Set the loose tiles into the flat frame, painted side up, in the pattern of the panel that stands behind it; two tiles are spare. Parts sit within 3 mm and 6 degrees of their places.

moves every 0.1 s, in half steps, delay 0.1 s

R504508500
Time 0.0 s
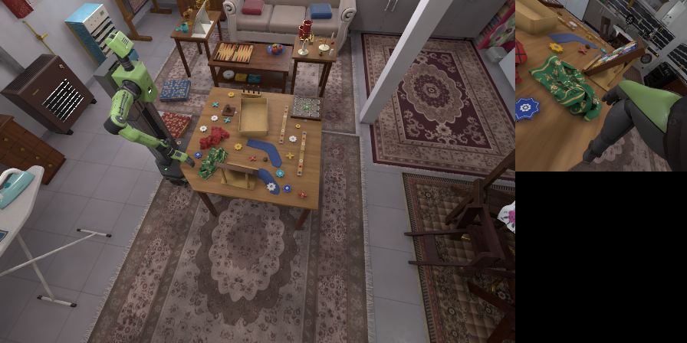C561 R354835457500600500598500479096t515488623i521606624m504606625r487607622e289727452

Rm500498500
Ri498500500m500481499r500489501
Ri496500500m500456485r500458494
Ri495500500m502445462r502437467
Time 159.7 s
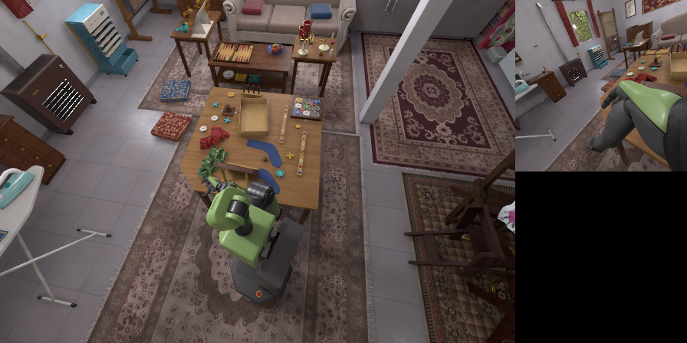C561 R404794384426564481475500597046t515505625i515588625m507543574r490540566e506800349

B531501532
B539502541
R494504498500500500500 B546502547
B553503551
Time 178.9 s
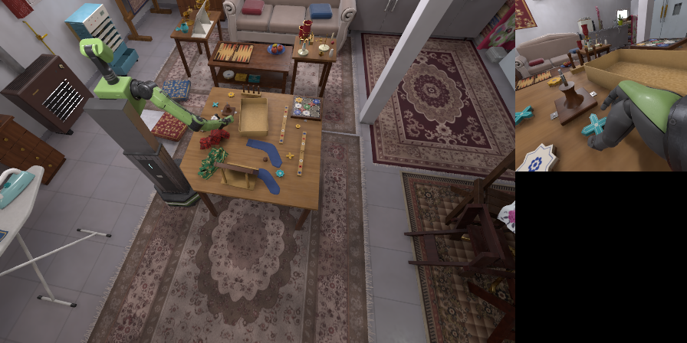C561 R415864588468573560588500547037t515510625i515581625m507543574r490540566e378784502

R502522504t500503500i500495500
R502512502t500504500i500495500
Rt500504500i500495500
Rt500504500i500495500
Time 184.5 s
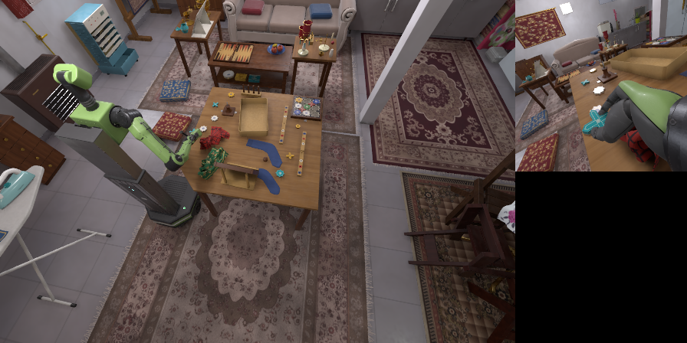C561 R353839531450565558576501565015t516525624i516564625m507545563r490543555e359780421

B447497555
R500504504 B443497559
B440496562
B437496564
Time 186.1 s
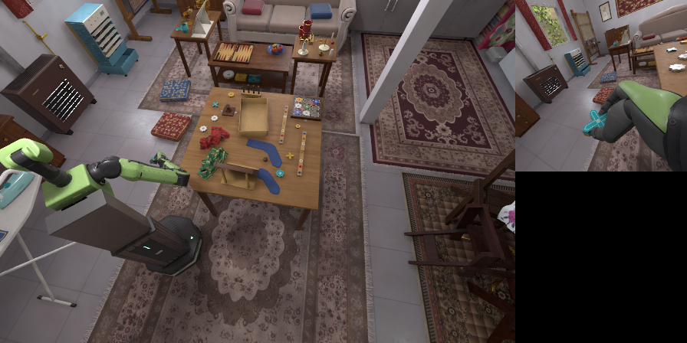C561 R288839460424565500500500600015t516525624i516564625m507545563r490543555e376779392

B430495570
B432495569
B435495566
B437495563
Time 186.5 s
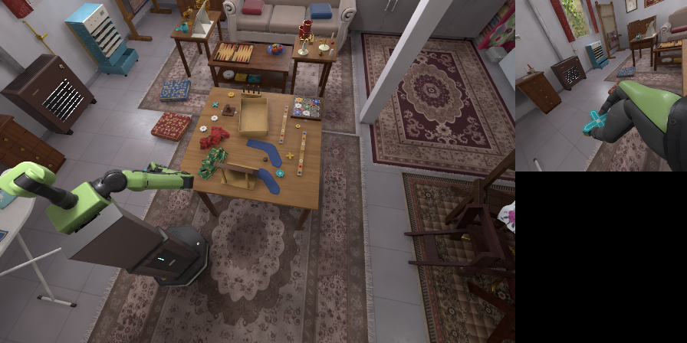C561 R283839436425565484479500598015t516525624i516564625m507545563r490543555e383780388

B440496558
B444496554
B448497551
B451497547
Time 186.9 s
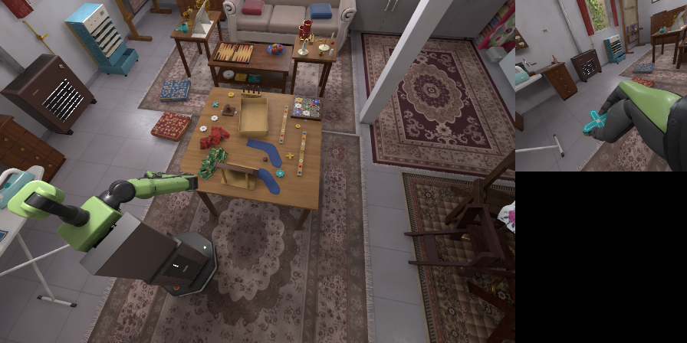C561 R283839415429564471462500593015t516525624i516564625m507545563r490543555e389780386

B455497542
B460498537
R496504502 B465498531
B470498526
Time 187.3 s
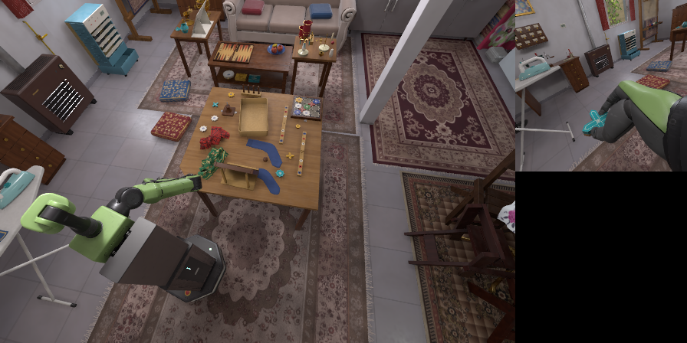C561 R285839402433565463452500588015t516525624i516564625m507545563r490543555e393780386

B474499522
B479499514
R498506502t500516496 B485499511
B490499507
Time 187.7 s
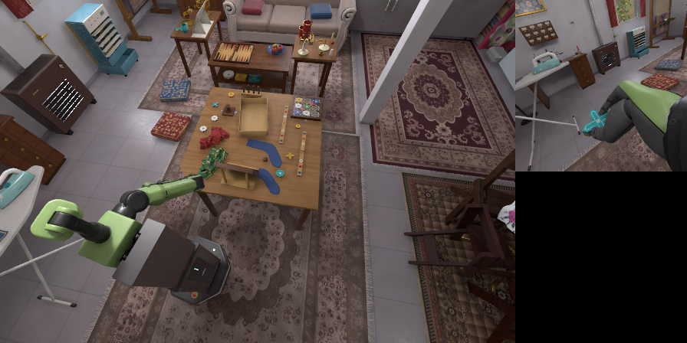C561 R287839394436564458445500584015t516525624i516564625m507545563r490543555e397779385

hold
R494504500 B497499501
B492499503
Rt502516496 B483499504
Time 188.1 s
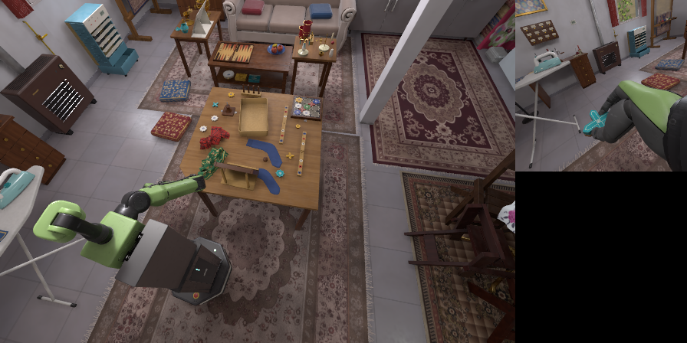C561 R288839393436565458445500583015t515525624i516564625m507545563r490543555e399779385

B475499500
B468500496
B461500494
B454500495
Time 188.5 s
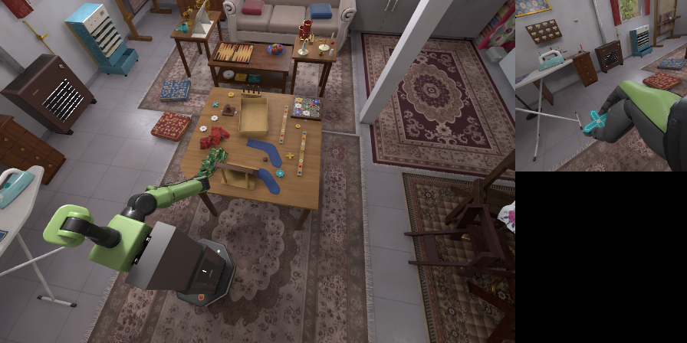C561 R299839387437565456443500582015t515525624i516564625m507545563r490543555e410779382

B449501497
B444501497
B439501499
B434501502
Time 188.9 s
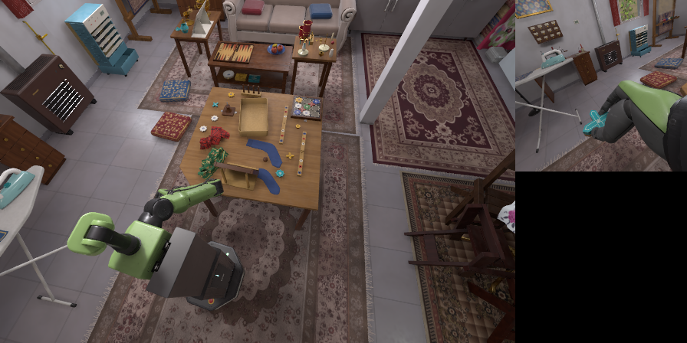C561 R321839380438565456442500581015t515525624i516564625m507545563r490543555e432779375

B431501503
Rt503516496 B429501504
B429501504
B428501506
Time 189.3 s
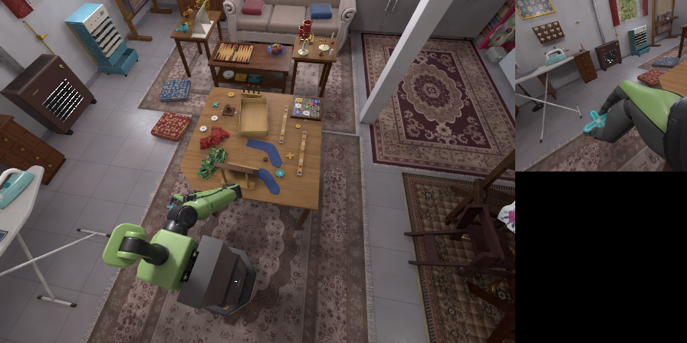C561 R345839371438565455441500581015t515525624i516564625m507545563r490543555e452779369

B428501507
B430501508
B432501508
B435501509
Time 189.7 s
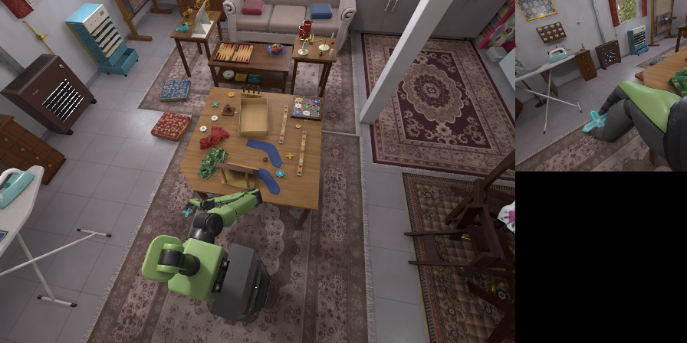C561 R377839361439564454440500580015t516525624i516564625m507545563r490543555e487779360

B440501508
B445501508
B449500508
B455500507
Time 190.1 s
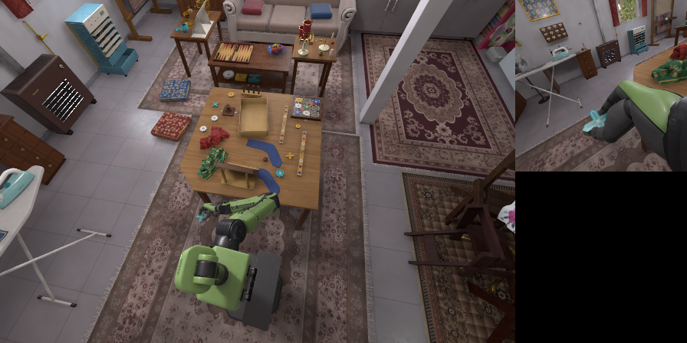C561 R399839353440564453438500579015t516525624i516564625m507545563r490543555e509779354

B462500505
B470501503
B477501503
B485501503
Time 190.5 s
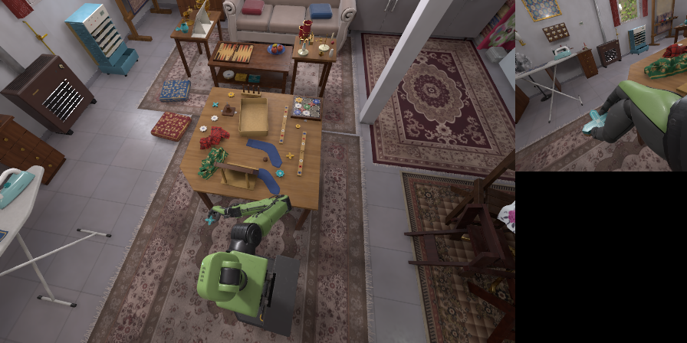C561 R411839349440564452438500578015t516525624i516564625m507545563r490543555e522779351

B492501502
hold
hold
hold
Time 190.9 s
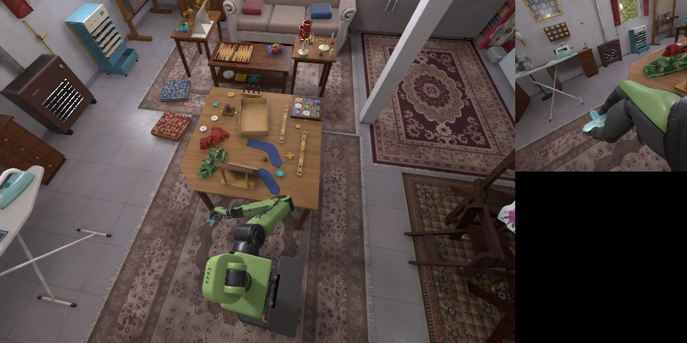C561 R412839348441565452437500578015t516525624i516564625m507545563r490543555e523779351

hold
hold
hold
hold
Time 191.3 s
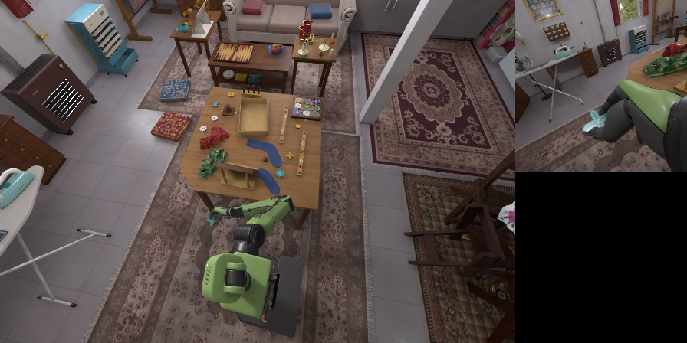C561 R413839349440565452437500578015t516525624i516564625m507545563r490543555e523779351

B500500500
B499500501
B496500504
B491500508
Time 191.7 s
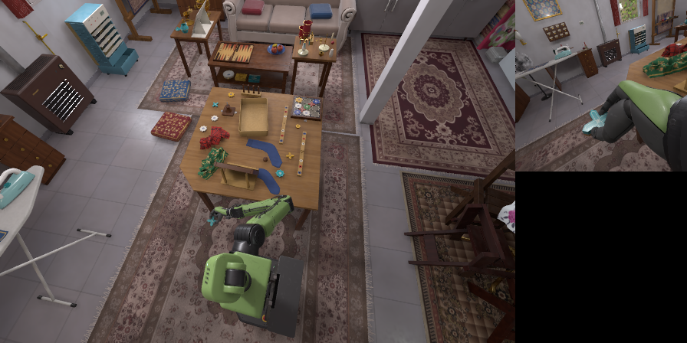C561 R413839349441565452437500578015t516525624i516564625m507545563r490543555e523779351

B486500513
B482500518
B479499523
B475499526
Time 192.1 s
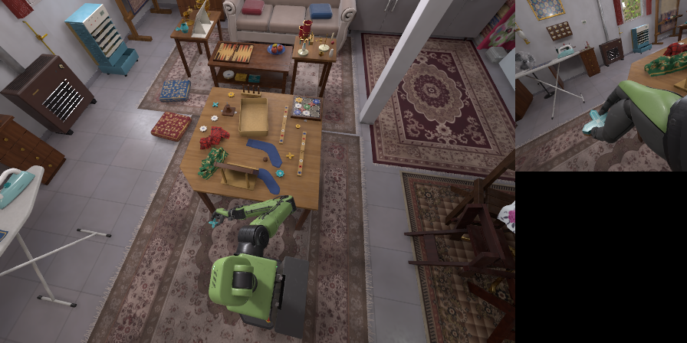C561 R417839344443565450434500575015t516525624i516564625m507545563r490543555e527779351

B471499528
B466499531
B462498536
R498502498 B459498539
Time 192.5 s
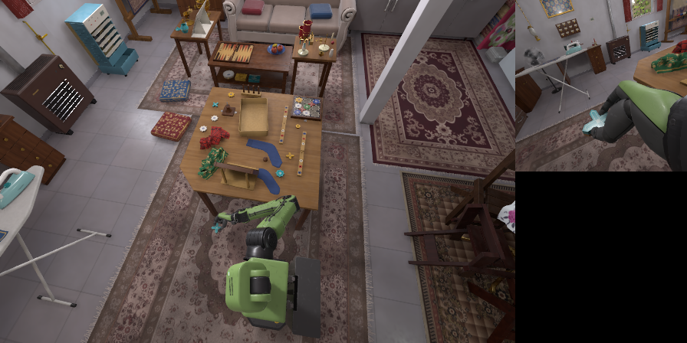C561 R423839335447565445428500569015t516525624i516564625m507545563r490543555e532779351

B456498541
B452497543
B449497546
B446497546
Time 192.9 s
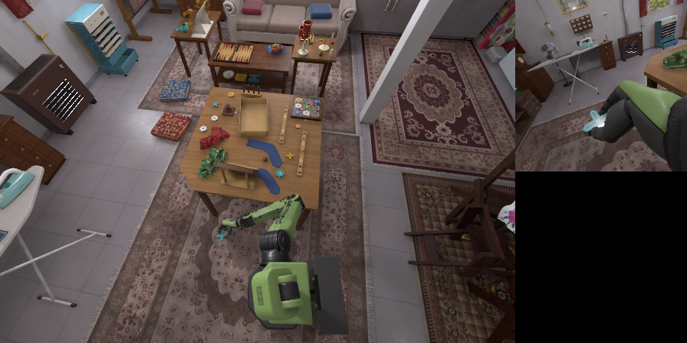C561 R433839322454565439420500560015t516525624i516564625m507545563r490543555e539779352

B443497548
B440496551
B438496553
R498504498 B435496553
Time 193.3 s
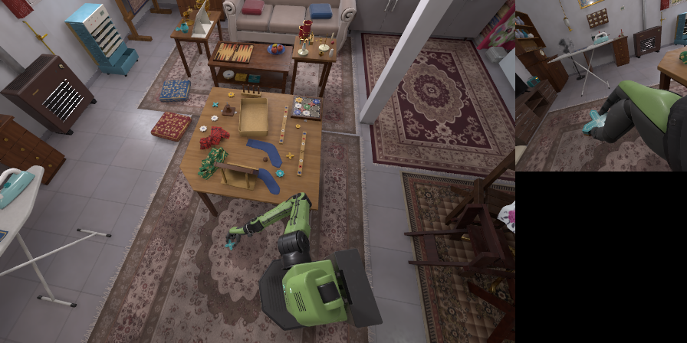C561 R448839308464565432411500546015t516525624i516564625m507545563r490543555e549779355

B433496554
B431496557
B430495559
B429495560
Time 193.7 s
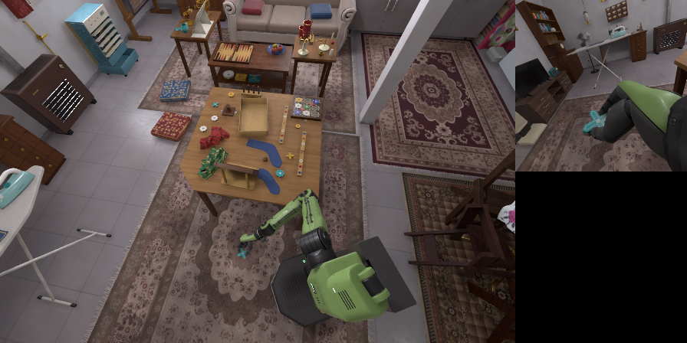C561 R466839298475565428405500533015t516525624i516564625m507545563r490543555e557779358

B427495560
B425495560
B425495562
B425495563
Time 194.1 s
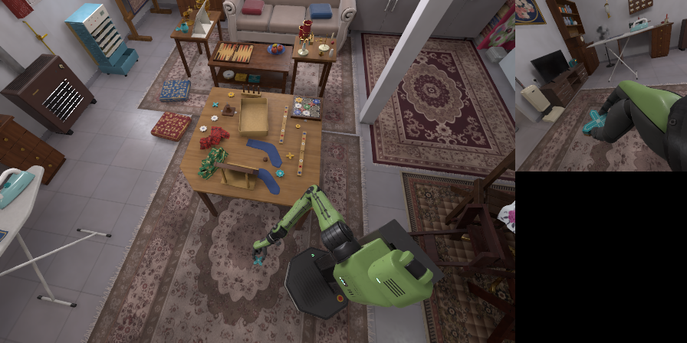C561 R489839289489565424401500514015t516525624i516564625m507545563r490543555e567779365

B424495564
Rt500516496 B424495563
B424495563
B424495563
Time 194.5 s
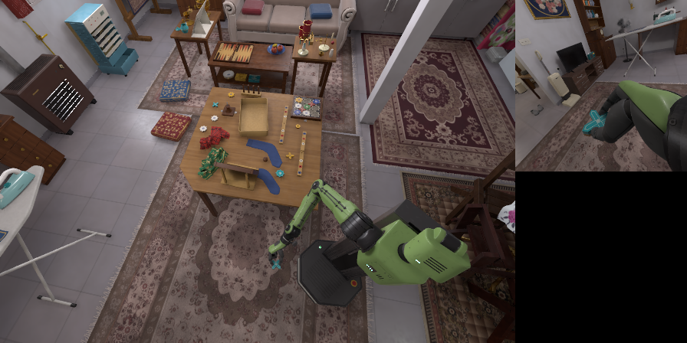C561 R518839284506565424400500492015t515525624i516564625m507545563r490543555e578779377

B424495563
B425495562
B427495561
Rt502516496 B428495559
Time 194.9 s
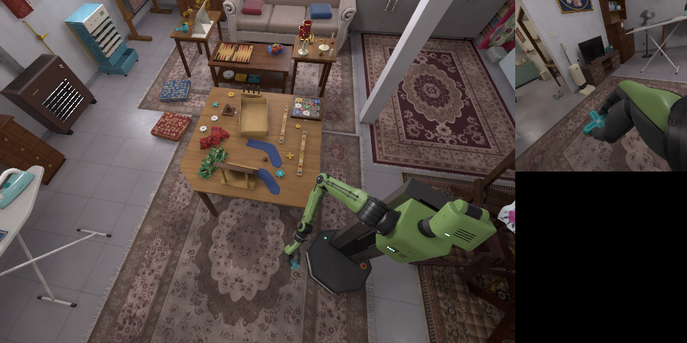C561 R544839284521565427404500473015t515525624i516564625m507545563r490543555e585779387

B430495557
B431496555
B433496553
B435496552
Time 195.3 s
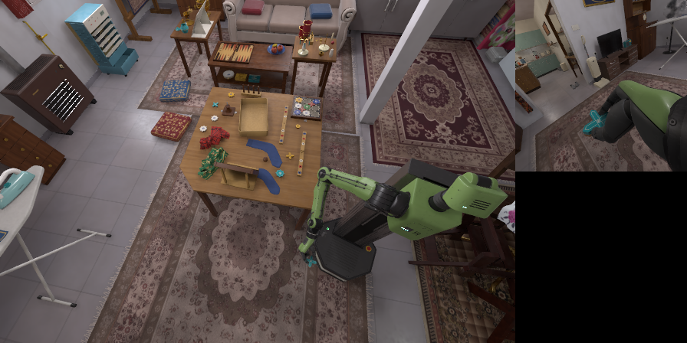C561 R567839290534565432410500456015t515525624i516564625m507545563r490543555e589779398

B438496550
B440497546
B443497543
B445498542
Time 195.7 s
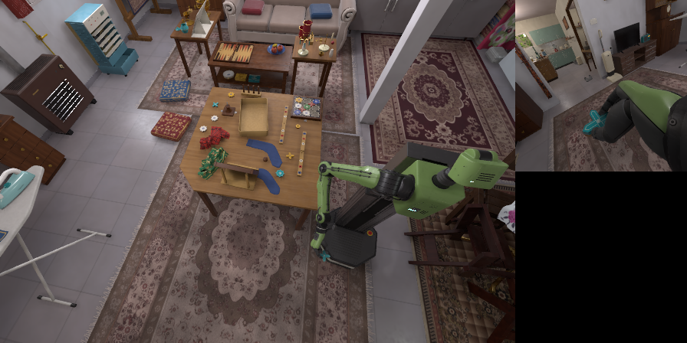C561 R586839298544565438419500442015t515525624i516564625m507545563r490543555e590779408

B448498539
B452498537
B455498535
B458499531
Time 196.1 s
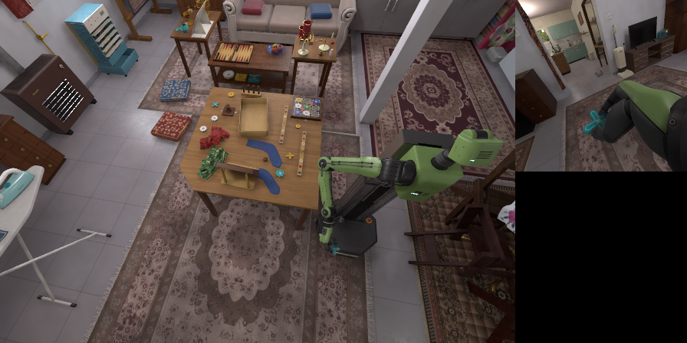C561 R600839305551565443426500433015t515525624i516564625m507545563r490543555e591779415

Rt503516496 B462499527
B466499525
B470500522
B473500519
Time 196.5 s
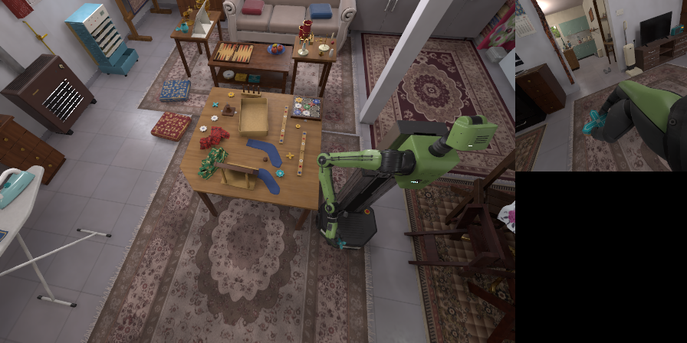C561 R610839314557565449433500426015t516525624i516564625m507545563r490543555e590779423

B477500517
R498506496 B481500514
B486500511
R500504496 B490500509
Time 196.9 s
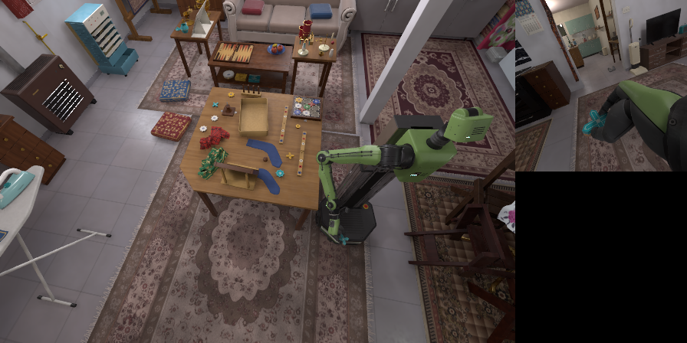C561 R614839319559564451436500423015t516525624i516564625m507545563r490543555e590780427

B494500506
B497500503
B497500498
B493500491
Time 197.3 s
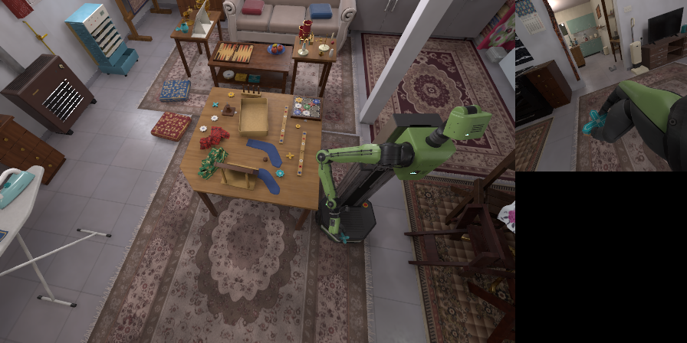C561 R615839320559565452437500422015t516525624i516564625m507545563r490543555e590779428

R502504498 B487500481
B482501472
B478501463
R500504500 B473501456
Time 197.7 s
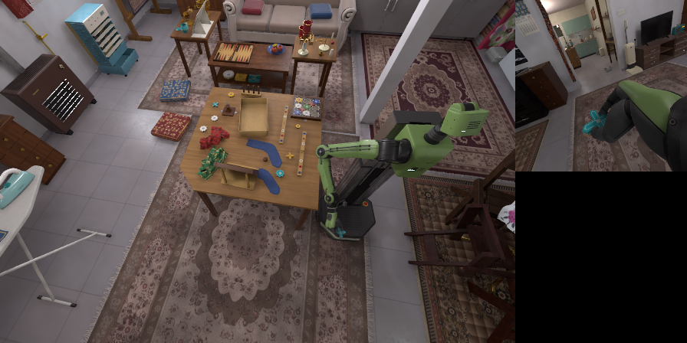C561 R609839333556565448431500427015t516525624i516564625m507545563r490543555e592779443

B469502449
B465502442
B461503437
B457503432
